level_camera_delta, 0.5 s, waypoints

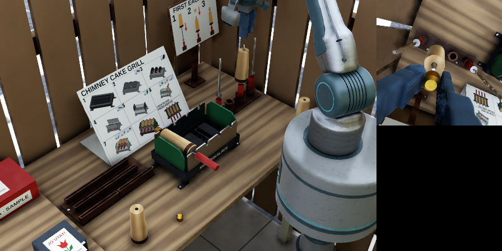R 208 989 1695, 0 100 0, -58 0 -82, 21. Base. Camera 1325, 0 65 76, 100 0 0

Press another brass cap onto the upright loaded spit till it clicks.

R500539499499500500480 B500500500
